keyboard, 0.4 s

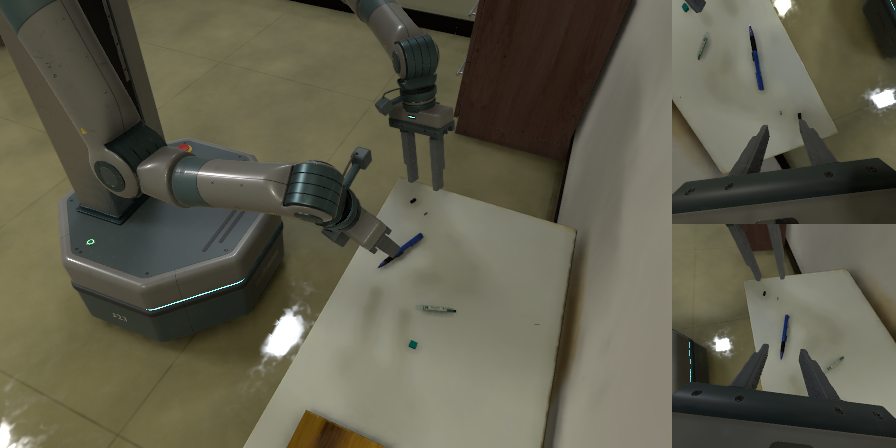R 91 656 610, 43 80 41, 69 0 -72, 57. L 203 673 802, 19 96 -20, -66 27 70, 56. Camera 748, 1 71 70, 100 -2 0

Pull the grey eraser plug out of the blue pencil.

R> a4 r6 s4 L> a9 r20 w9 k4 l4
